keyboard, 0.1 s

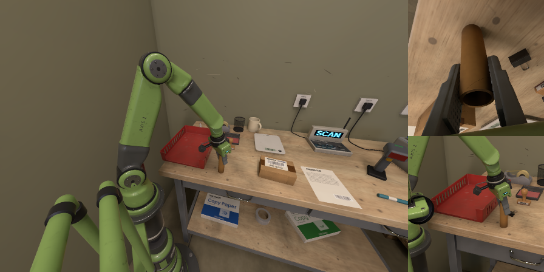R 93 448 514, 22 97 13, -50 0 87, 29. Camera 511, 0 51 86, 100 0 0

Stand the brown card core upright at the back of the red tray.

> r10 x5
